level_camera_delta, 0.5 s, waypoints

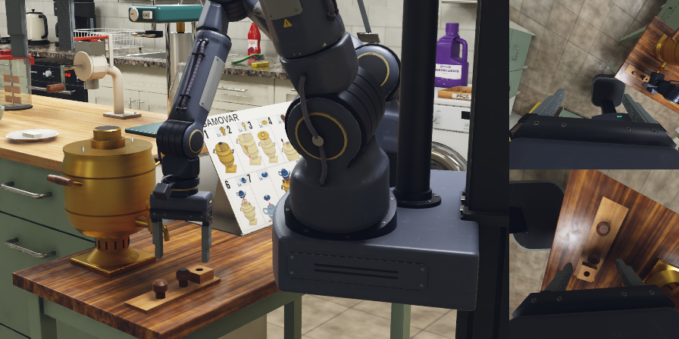R -140 495 1383, -1 100 -1, -98 -1 22, 82. L -289 75 1057, 0 100 0, 27 0 96, 110. Base. Camera 1289, 0 23 97, 100 0 0

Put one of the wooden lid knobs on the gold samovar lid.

R500536501500501499462 L500500500500500500500
